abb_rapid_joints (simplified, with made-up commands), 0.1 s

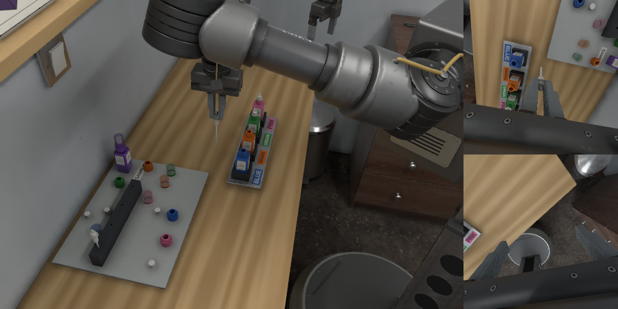R joints 107 33 -112 99 -76 12 155, 541 -265 204, 0 0 -100, 0 -100 0, 110. L joints 114 40 -116 116 -73 12 104, 479 286 219, 0 0 -100, 87 50 1, 10. Torso joints 766. Base. Camera -69 847 815, 48 -55 -68, -73 -68 3
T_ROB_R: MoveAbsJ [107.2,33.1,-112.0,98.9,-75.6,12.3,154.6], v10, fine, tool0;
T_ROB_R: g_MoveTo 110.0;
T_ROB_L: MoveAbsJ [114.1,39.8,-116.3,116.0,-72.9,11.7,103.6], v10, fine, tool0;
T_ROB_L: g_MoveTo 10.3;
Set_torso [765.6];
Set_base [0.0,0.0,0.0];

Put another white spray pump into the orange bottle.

T_ROB_L: MoveAbsJ [112.5,32.6,-112.5,117.6,-72.4,12.0,112.8], v400, fine, tool0;
T_ROB_L: g_MoveTo 0.3;
Set_base [0.1,0.0,0.0];
